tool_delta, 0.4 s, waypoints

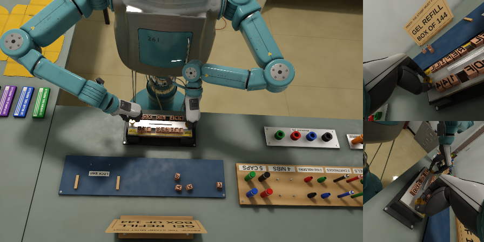R -98 917 469, 2 100 0, 100 -2 0, 9, tips 15 29 124, 15 61 125, 7 44 63. L 119 930 470, 0 100 -3, -18 3 98, 9, tips 15 -30 124, 15 -62 125, 7 -45 63. Base. Camera 1017, 9 89 46, 100 -10 0

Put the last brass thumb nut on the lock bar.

R499502509500500501491t501510498i501490497m500500501 L500500500499500501491t502489497i502509497m500501500 B500500500
